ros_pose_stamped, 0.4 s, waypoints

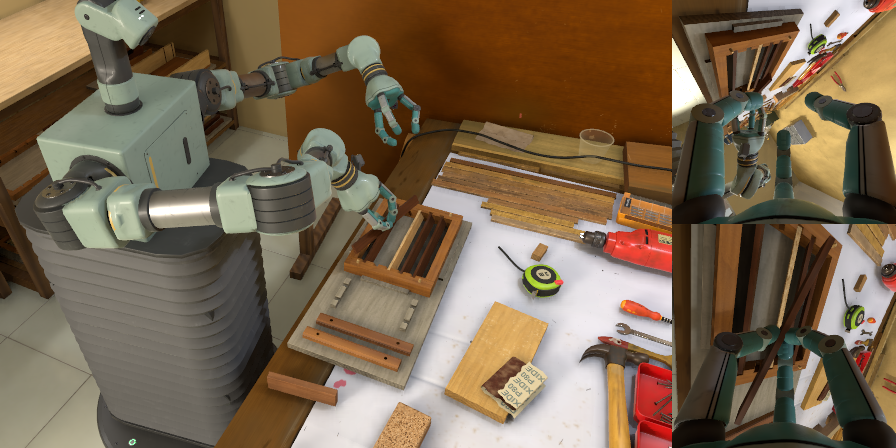R 507 147 102, 54 24 -81, 81 -40 43, 3, tips 0 -13 146, 6 5 145, -5 5 146. L 490 373 190, 56 -66 -50, 80 59 12, 52, tips 0 34 147, 29 -17 147, -29 -17 146. Base. Camera 668 -801 911, -21 73 -65, 96 27 -1
right_pose: {position: {x: 0.5074, y: 0.1471, z: 0.1022}, orientation: {x: 0.779, y: 0.544, z: 0.306, w: 0.061}}
right_gripper: {position: 0.0027}
right_thumb: {thumb_x: 0.0000, thumb_y: -0.0133, thumb_z: 0.1462}
right_index: {index_x: 0.0062, index_y: 0.0045, index_z: 0.1450}
right_middle: {middle_x: -0.0051, middle_y: 0.0049, middle_z: 0.1456}
left_pose: {position: {x: 0.4901, y: 0.3726, z: 0.1901}, orientation: {x: 0.417, y: 0.760, z: -0.176, w: 0.467}}
left_gripper: {position: 0.0518}
left_thumb: {thumb_x: 0.0000, thumb_y: 0.0340, thumb_z: 0.1468}
left_index: {index_x: 0.0292, index_y: -0.0172, index_z: 0.1466}
left_middle: {middle_x: -0.0289, middle_y: -0.0173, middle_z: 0.1463}
base: {forward: 0.0000, left: 0.0000, turn_left: 0.000}

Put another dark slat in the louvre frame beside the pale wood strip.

right_pose: {position: {x: 0.5051, y: 0.1752, z: 0.0802}, orientation: {x: 0.693, y: 0.647, z: 0.312, w: 0.064}}
right_gripper: {position: 0.0000}
right_thumb: {thumb_x: 0.0000, thumb_y: -0.0009, thumb_z: 0.1399}
right_index: {index_x: -0.0074, index_y: -0.0043, index_z: 0.1360}
right_middle: {middle_x: 0.0091, middle_y: -0.0053, middle_z: 0.1352}
left_pose: {position: {x: 0.4900, y: 0.3726, z: 0.1898}, orientation: {x: 0.417, y: 0.760, z: -0.176, w: 0.467}}
left_gripper: {position: 0.0514}
left_thumb: {thumb_x: 0.0000, thumb_y: 0.0341, thumb_z: 0.1467}
left_index: {index_x: 0.0284, index_y: -0.0166, index_z: 0.1465}
left_middle: {middle_x: -0.0283, middle_y: -0.0167, middle_z: 0.1470}
base: {forward: 0.0005, left: 0.0008, turn_left: 0.000}
